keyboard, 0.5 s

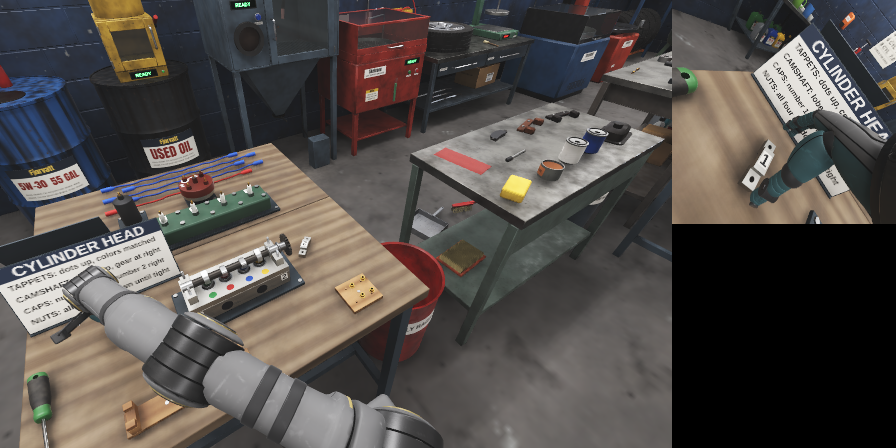R -507 637 410, 0 100 0, -77 0 64, 81, tips 12 -11 103, 20 89 104, 5 90 105. Base. Camera 696, 0 65 76, 100 0 0

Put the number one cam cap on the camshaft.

> d1 f22 w3 q2
